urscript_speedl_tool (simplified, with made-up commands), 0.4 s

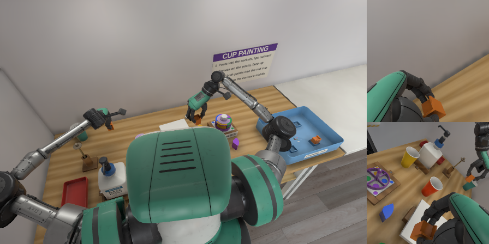R 47 668 663, -1 100 1, -90 0 -44, 23, tips 15 27 124, 24 65 126, 6 66 125, -10 43 56, -22 42 51. L -376 676 643, -5 98 17, 36 18 -92, 24, tips 15 -28 124, 23 -66 125, 6 -67 125, -10 -43 56, -22 -42 51. Base. Camera 848, -2 72 69, 100 3 0

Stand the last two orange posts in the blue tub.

right: speedl(in_tool([-0.049, -0.178, -0.067, 0.01, 0.01, 0.30]), a=5)
right: rq_move(232)
right: set_thumb([0.000, 0.000, 0.000])
right: set_index([0.000, 0.000, 0.000])
right: set_middle([0.000, 0.000, 0.000])
right: set_ring([0.000, 0.000, 0.000])
right: set_little([0.000, 0.000, 0.000])
left: speedl(in_tool([0.000, 0.000, 0.000, 0.00, 0.00, 0.00]), a=5)
left: rq_move(231)
left: set_thumb([0.000, 0.000, 0.000])
left: set_index([0.000, 0.000, 0.000])
left: set_middle([0.000, 0.000, 0.000])
left: set_ring([0.000, 0.000, 0.000])
left: set_little([0.000, 0.000, 0.000])
set_base([0.000, 0.000, 0.000])
